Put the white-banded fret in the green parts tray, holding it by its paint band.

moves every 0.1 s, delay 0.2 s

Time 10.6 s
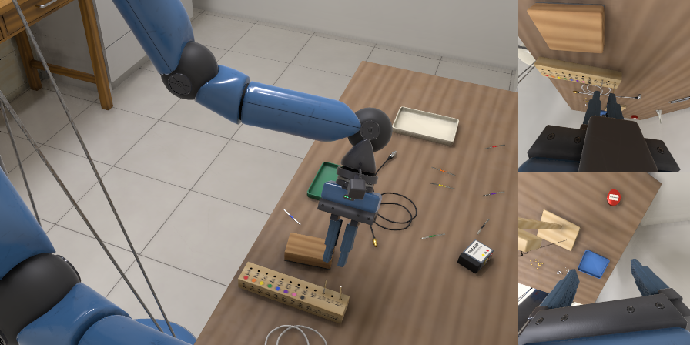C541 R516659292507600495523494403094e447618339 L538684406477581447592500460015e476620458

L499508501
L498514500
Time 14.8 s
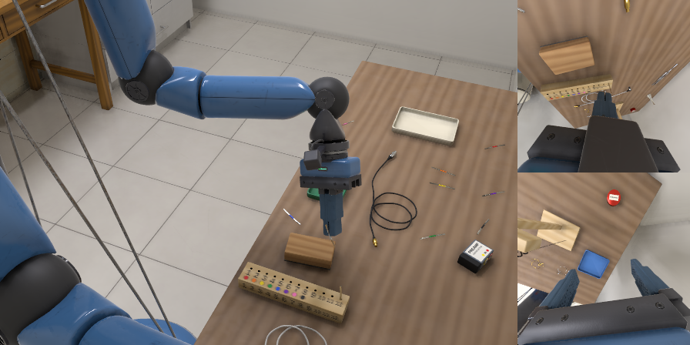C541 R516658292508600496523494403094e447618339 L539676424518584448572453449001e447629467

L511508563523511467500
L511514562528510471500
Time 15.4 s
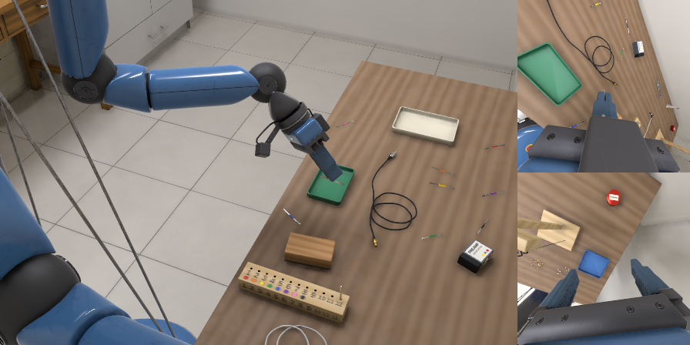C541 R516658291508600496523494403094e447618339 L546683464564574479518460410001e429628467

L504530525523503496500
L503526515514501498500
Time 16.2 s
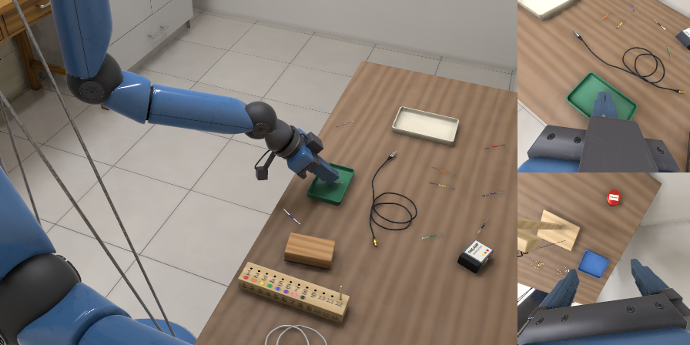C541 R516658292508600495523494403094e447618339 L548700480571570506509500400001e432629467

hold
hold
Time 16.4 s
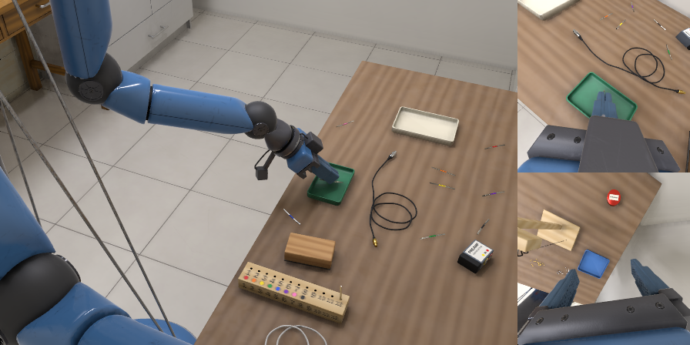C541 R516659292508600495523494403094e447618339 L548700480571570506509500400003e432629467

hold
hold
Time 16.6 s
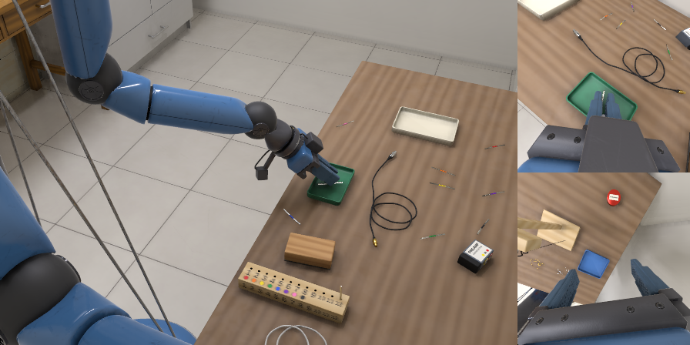C541 R516659292507600495523494403094e447618339 L548700480571570506509500400025e432629467

hold
L499498500
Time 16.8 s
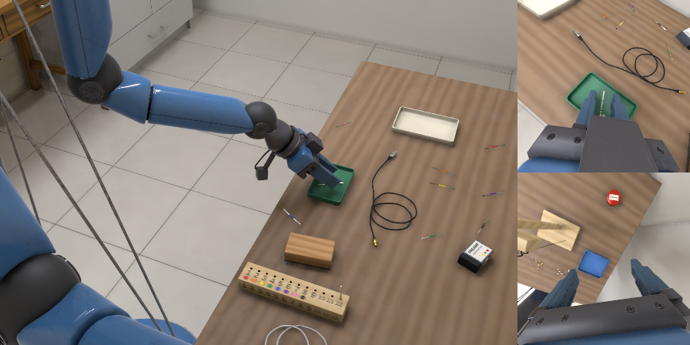C541 R516658292508600495523494403094e447618339 L548700480571570506509500400030e432629467

L498494500
L495487499
L491477499
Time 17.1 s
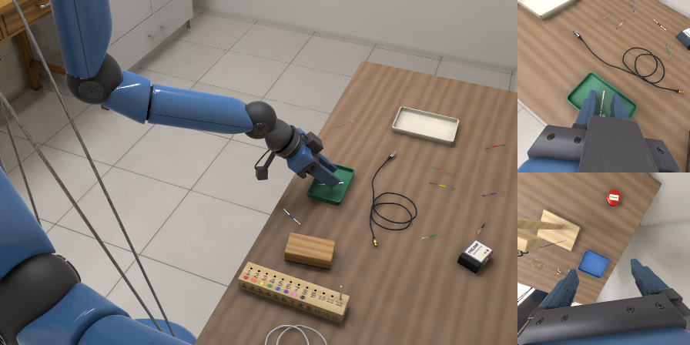C541 R516659292507600495523494403094e447618339 L548699480571570506509500400030e431629467

L486469499
R499499500 L480465498
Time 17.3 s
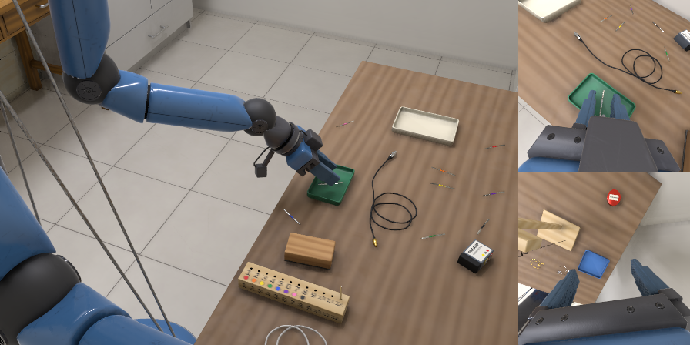C541 R516659292507600495523494403094e447618339 L546696480571570506509500400030e428628467

L477465498
L478468498
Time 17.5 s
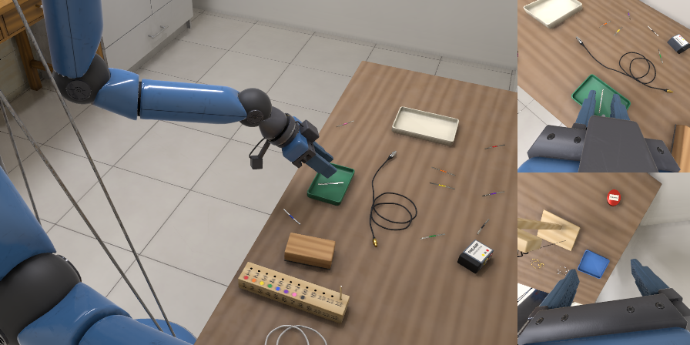C541 R516659292507600495523494403094e447618339 L543688479571570506509500400030e422627466

L482476498
L488486498
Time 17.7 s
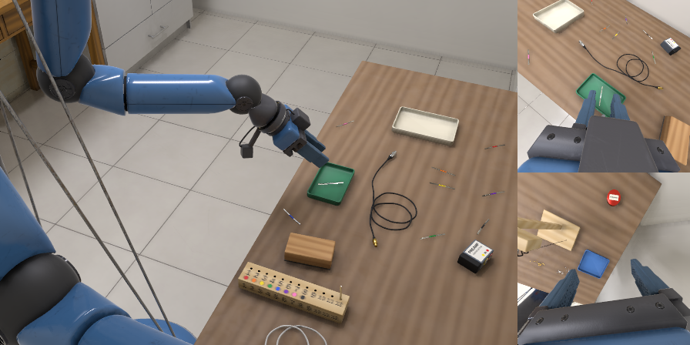C541 R516658292508600495523494403094e447618339 L537680479571570506509500400030e416626465

L494493499
L498497500
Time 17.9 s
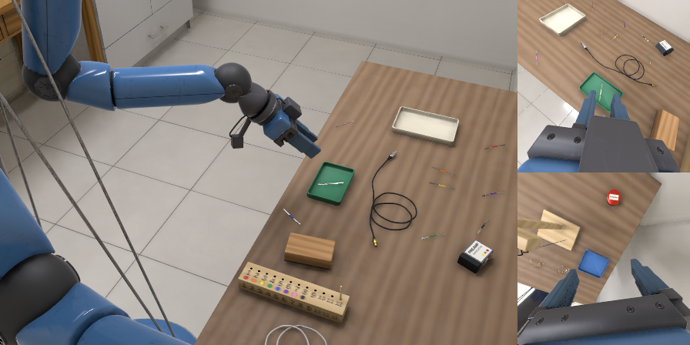C541 R515658292508600496523494403094e447618339 L534676478571570506509500400030e413625465

hold
hold
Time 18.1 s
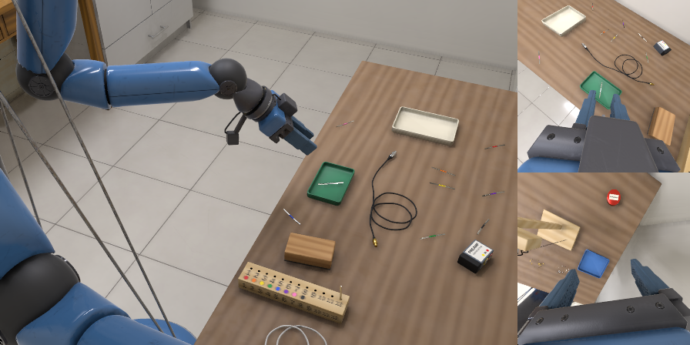C541 R516658292508600495523494403094e447618339 L533675478571570506509500400030e412625465

hold
hold
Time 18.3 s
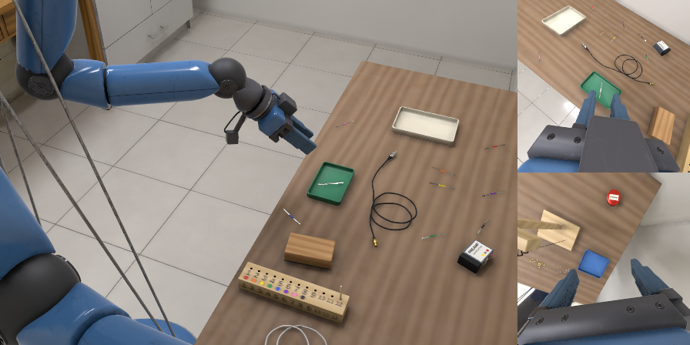C541 R516658292507600495523494403094e447618339 L533675478571570506509500400030e412625465

hold
hold
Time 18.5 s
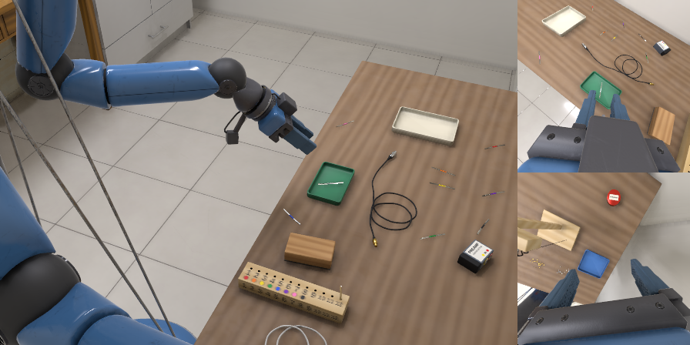C541 R516658292508600495523494403094e447618339 L533675478571570506509500400030e412625465

hold
hold
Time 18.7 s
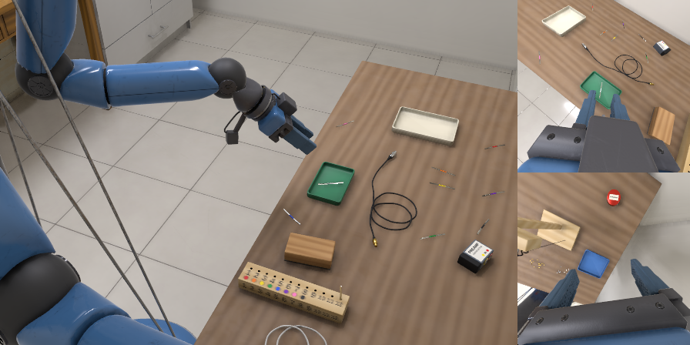C541 R516658292508600495523494403094e447618339 L533675478571570506509500400030e412625465

hold
hold
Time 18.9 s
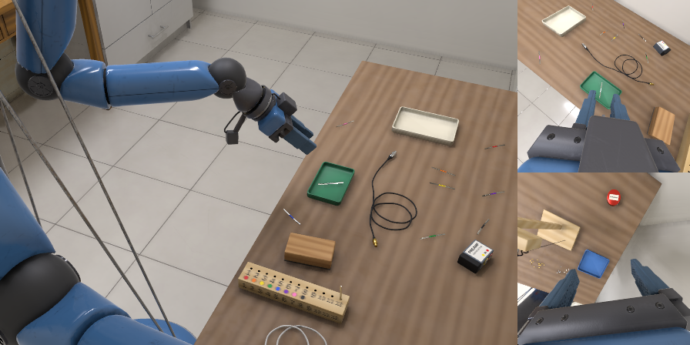C541 R516658292508600495523494403094e447618339 L533675478571570506509500400030e412625465

done
